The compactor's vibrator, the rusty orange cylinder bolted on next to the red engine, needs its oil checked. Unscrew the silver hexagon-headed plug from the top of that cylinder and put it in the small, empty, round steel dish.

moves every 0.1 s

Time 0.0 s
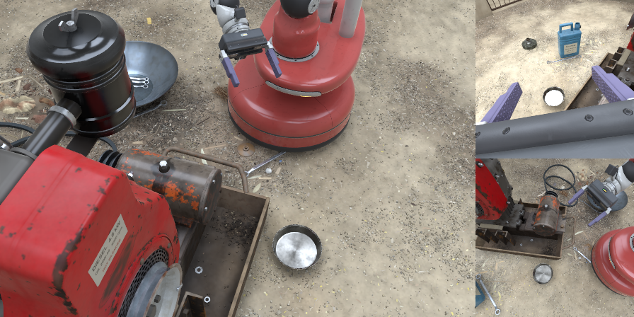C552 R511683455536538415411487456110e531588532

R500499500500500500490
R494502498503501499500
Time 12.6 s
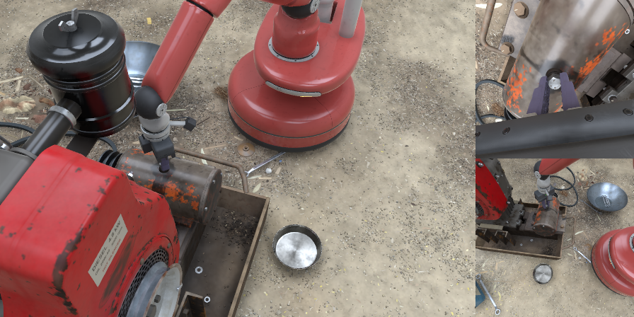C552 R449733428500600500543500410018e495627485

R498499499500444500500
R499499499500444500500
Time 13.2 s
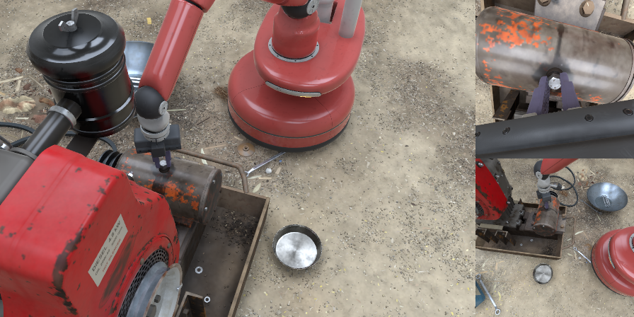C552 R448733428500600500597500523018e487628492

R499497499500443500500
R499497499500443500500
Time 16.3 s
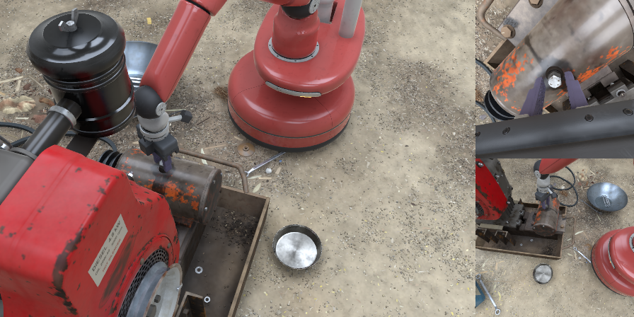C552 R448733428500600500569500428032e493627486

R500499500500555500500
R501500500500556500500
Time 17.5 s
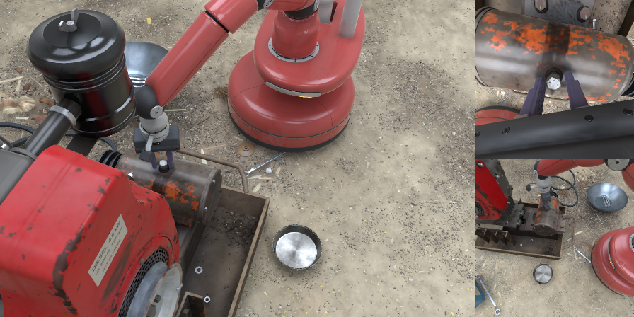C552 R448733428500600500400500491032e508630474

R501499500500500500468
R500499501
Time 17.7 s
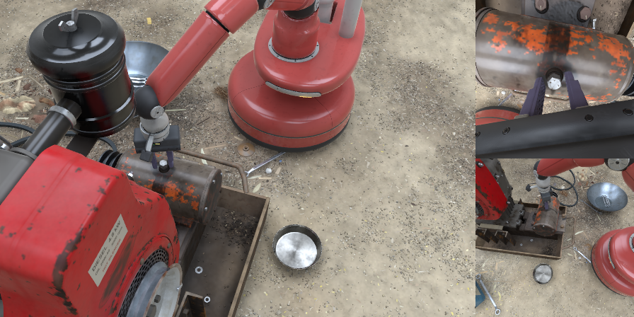C552 R448733428500600500400500491025e508630474

hold
hold
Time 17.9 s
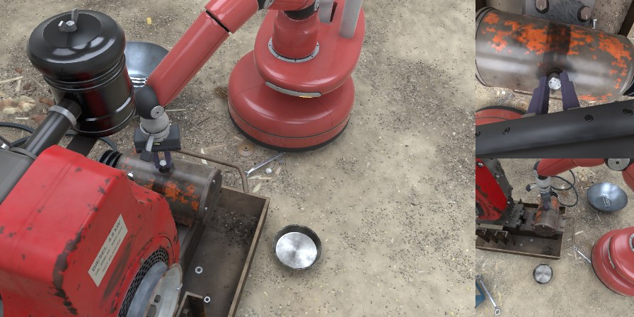C552 R448733428500600500400500491018e508630474

R499499501500499500500
R499499501500483500500
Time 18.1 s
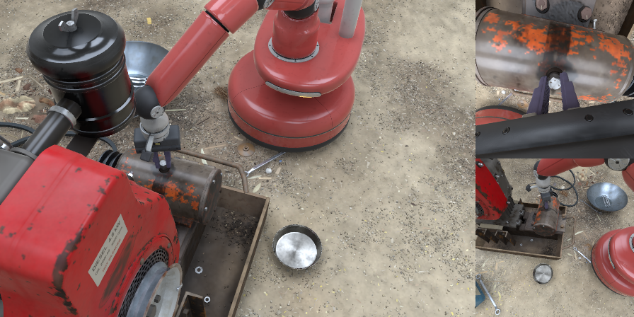C552 R448733428500600500401500487018e508630474

R499499501500461501500
R499499501500448500500
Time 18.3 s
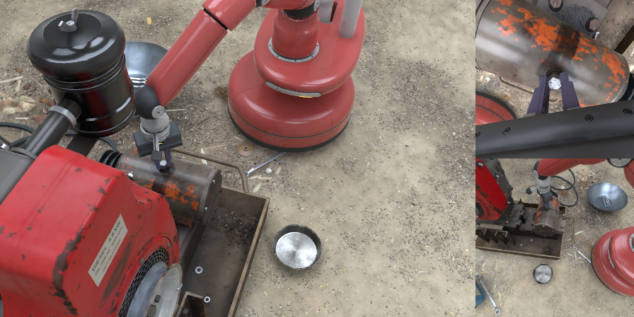C552 R449733428500600500411500455018e506629475

R499499501500444500500
R499499500500443500500
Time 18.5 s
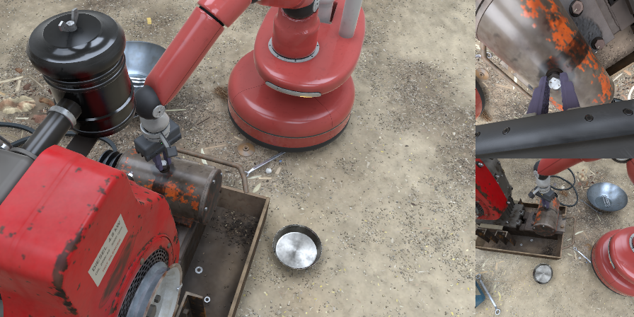C552 R449733428500600500429500430018e504628477

R499499500500443500500e483498512
R499499500499444500500
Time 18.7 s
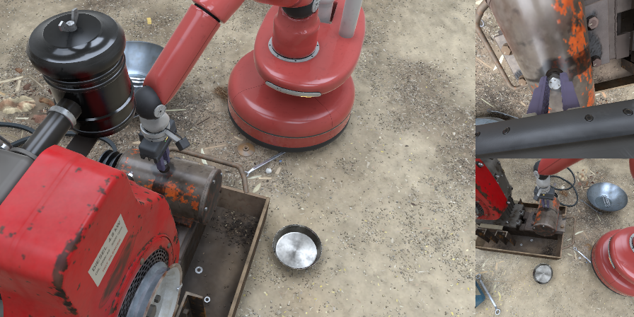C552 R449733428500600500474500403018e500628480

R498499500499444500500
R498499500500443500500
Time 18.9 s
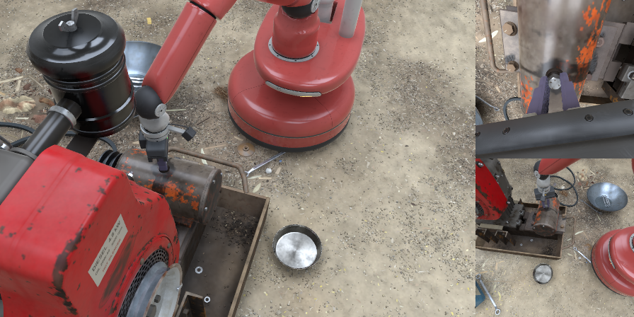C552 R449733428500600500515500401018e497627483

R498499500500443500500
R498499500499444500500
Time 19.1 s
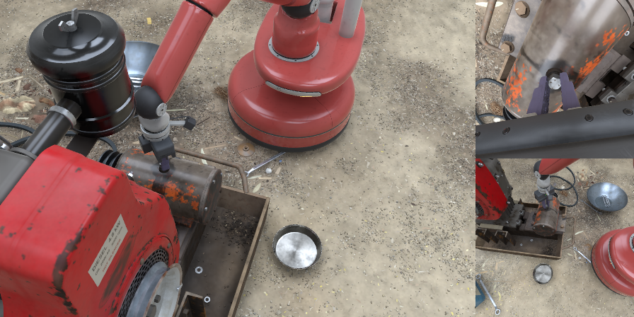C552 R449733428500600501545500411018e495627485

R499499499499444500500
R499499499500444500500
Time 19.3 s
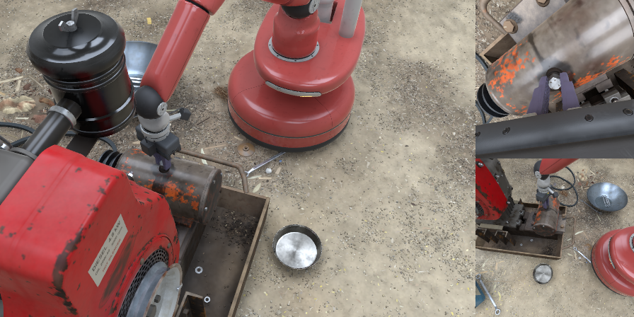C552 R449733428500600501583500445018e492627487

R499499499499443500500
R499499499499443500500
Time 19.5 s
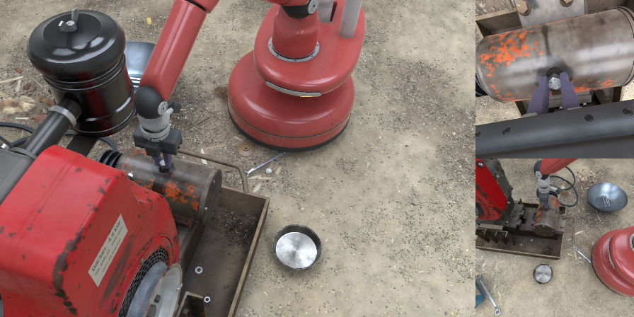C552 R448733428500600500596500473018e489628490

R499498499500443500500
R499498499499443500500
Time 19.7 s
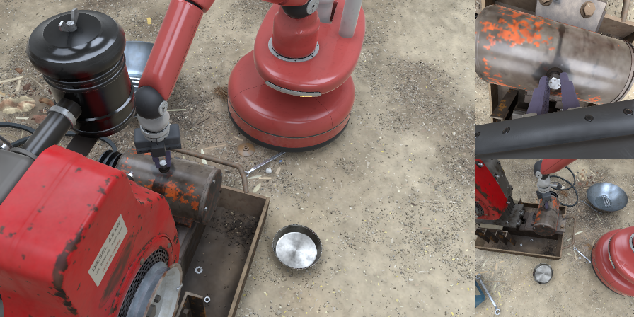C552 R448733428500600501597500526018e486628492

R499498499499444500500
R499497499500444500500
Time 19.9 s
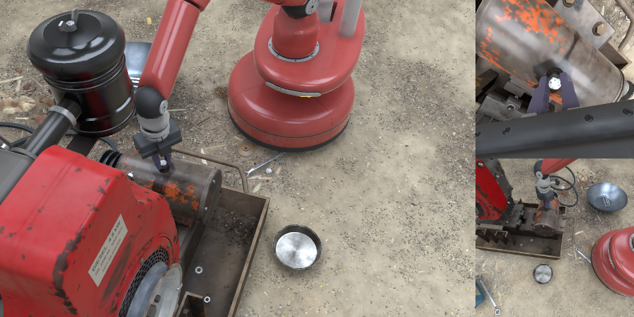C552 R448733428500600501578500563018e484629494

R500497499499443500500e484509512
R500497499500443499500
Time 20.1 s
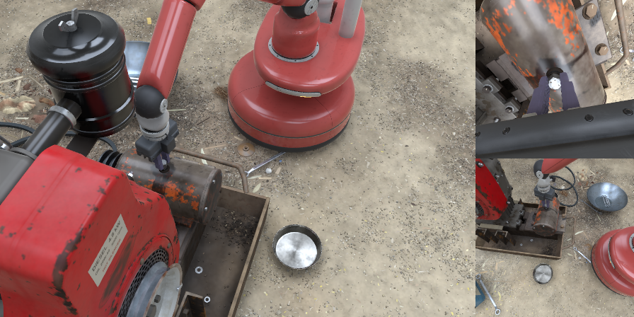C552 R448733428500600500545500589018e481631497

R500498500500445500500
R501498500500461500500
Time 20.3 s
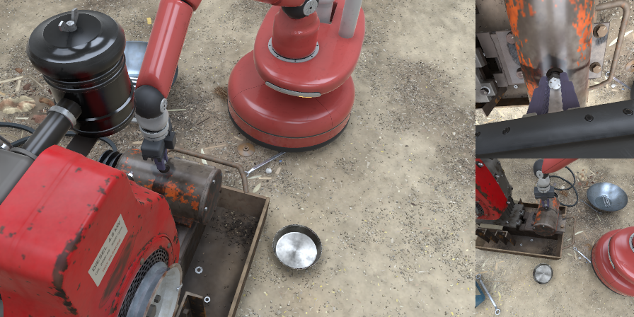C552 R448732428500600500508500600018e478633499

R501498500499483500500
hold
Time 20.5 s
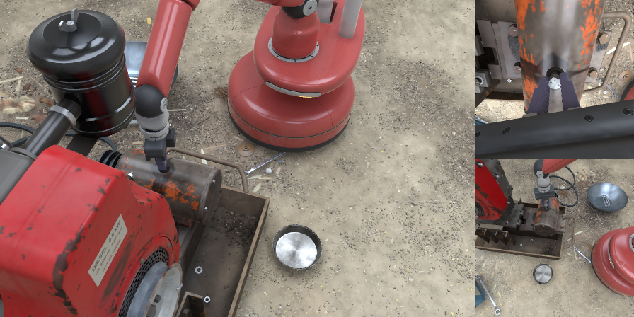C552 R448732428500600500501500600018e477633500

hold
R501492500500492500500
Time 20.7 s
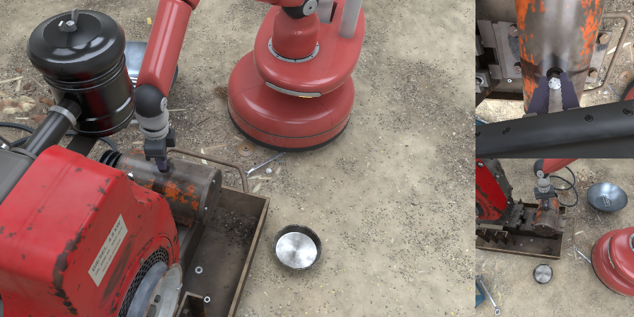C552 R448732428500600500500500600018e477633500

R502485500500485500500
R508480499498483501500
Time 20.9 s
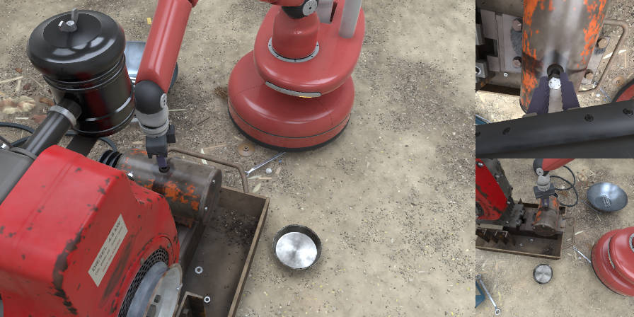C552 R448729428500600500490500599018e477632501

R516480496494484502500
R528483492489487503500
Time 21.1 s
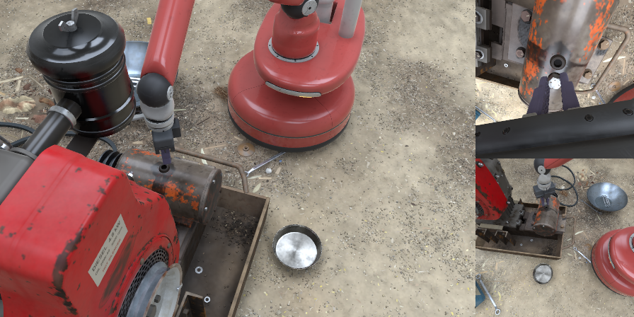C552 R451725427499600496478504597018e478628504

R538487489486490503500
R545492488485491504500
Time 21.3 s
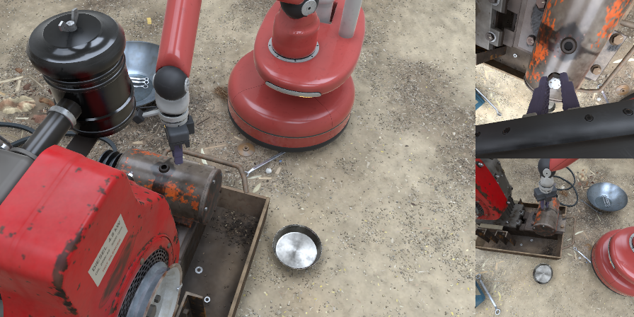C552 R462722424497598483468515594018e481622507

R550496487484491505500
R552501487483491505500
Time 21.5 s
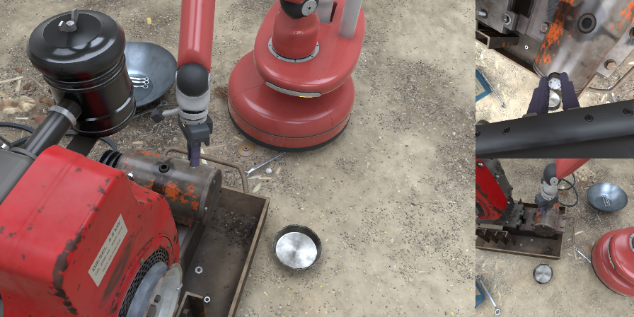C552 R473722421494595471461525589018e486617509

R549504488484492505500
R538505491488494504500
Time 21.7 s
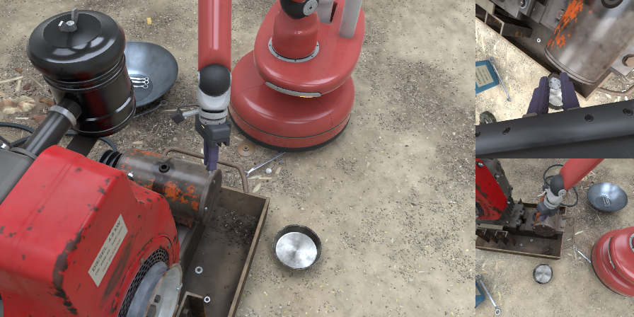C552 R483723418492591460455533583018e492612507

R527504493491496504500e525489486
R521504495493497503500e527491484
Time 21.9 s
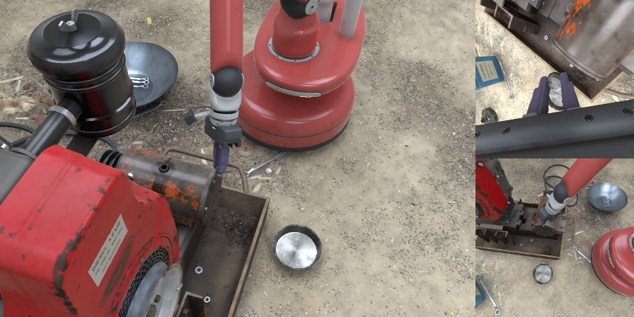C552 R487724417491589456453535581018e498610504

R521505496494497502500
R521505496494497503500
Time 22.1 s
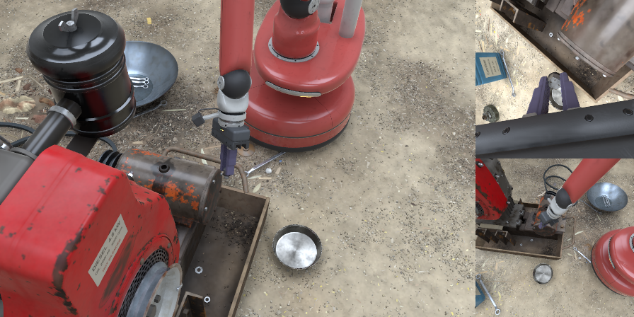C552 R491726416491587451450538578018e505608500

R519505496494497503500
R518504495494497503500
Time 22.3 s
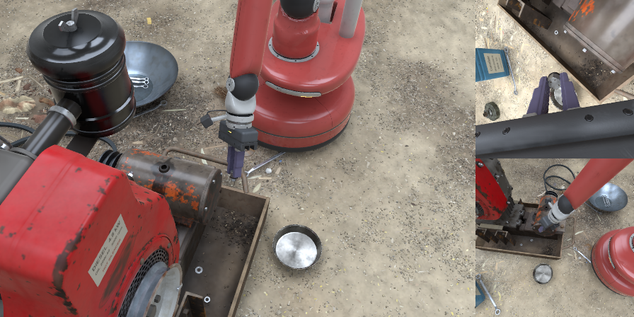C552 R496727415491584447447541575018e517606494

R516505496494498503500
R516505496494498504500
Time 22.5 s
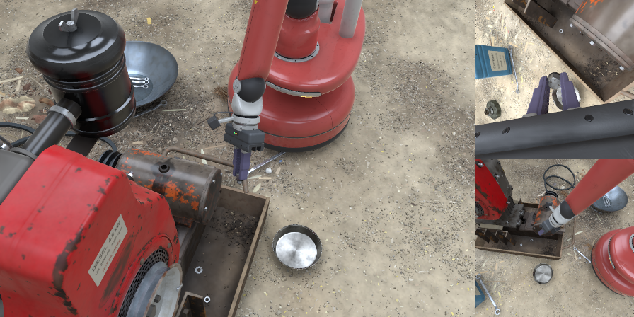C552 R500729414490581443445543571018e527606489

R517506495494498504500
R526513493491496505500
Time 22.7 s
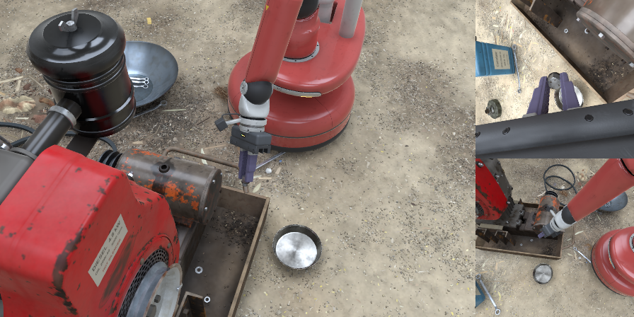C552 R503730413488579440443544569018e535608485

R536520491487494507500e549526468
R540525490485494509500e553536465
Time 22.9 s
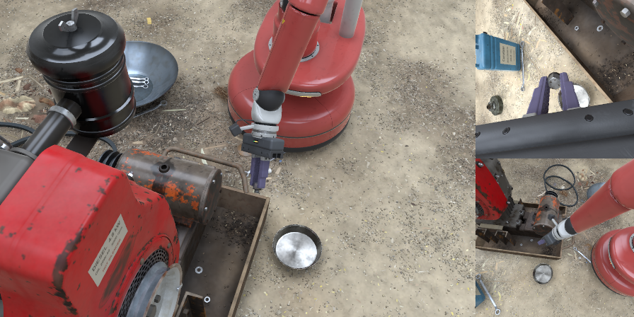C552 R513735410487571430436548560018e545613478

R539529491484494510500e552546465
R536533492488493512500e550550470
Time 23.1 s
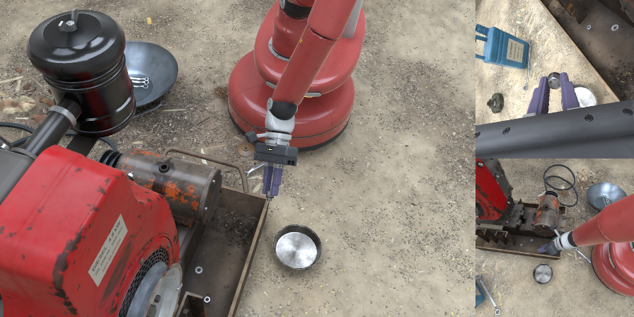C552 R521742408486562423429548552018e556622471

R534535493492492513500
R532538494497491513500
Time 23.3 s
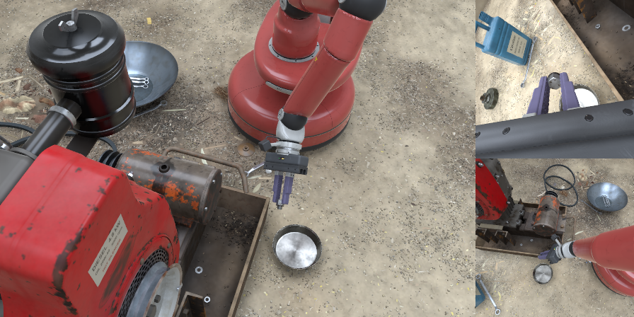C552 R527748406485558420424545547018e566633465

R529543496501490514500
R525546496503490514500
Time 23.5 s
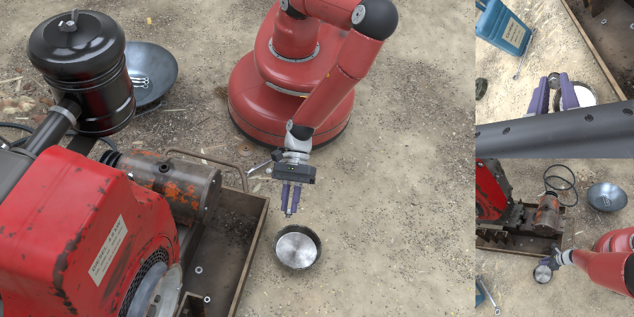C552 R534760405485557419414533539018e575644463

R522548497504491513500
R518549498504491513500e525551496
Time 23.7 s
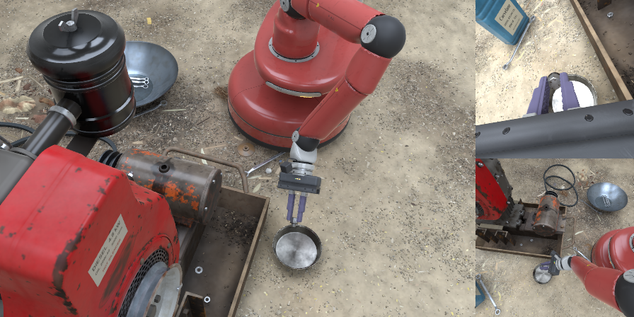C552 R538768404485557420410526536018e582655461

R514549499504490513500
R510546500504490512500
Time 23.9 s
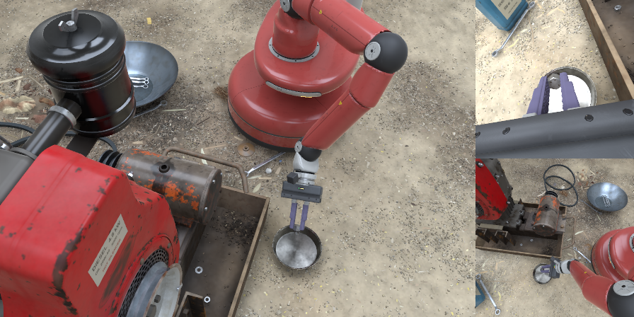C552 R541781404485559421405513528018e587666461

R508541500504491511500
R505532500503493509500
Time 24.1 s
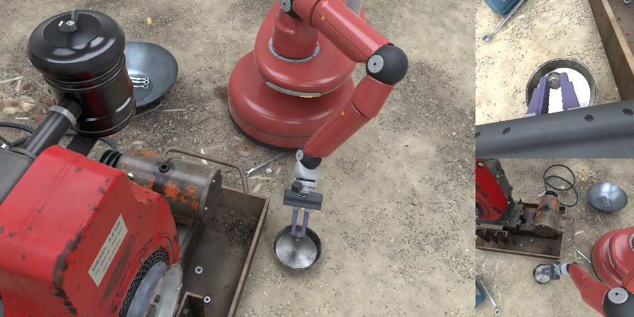C552 R543790404485560421403505522018e590676461

R503524500502495507500
R501513500
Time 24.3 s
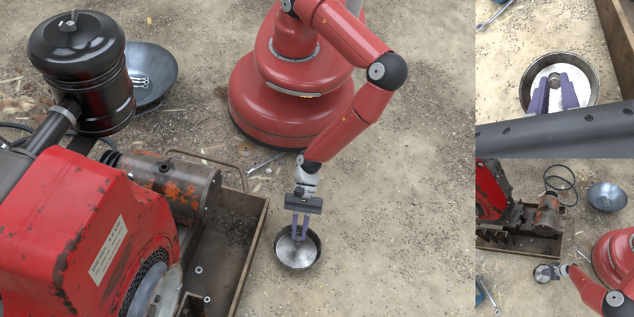C552 R543795404485560422402500519018e592682462

hold
R500499500500500500500
hold
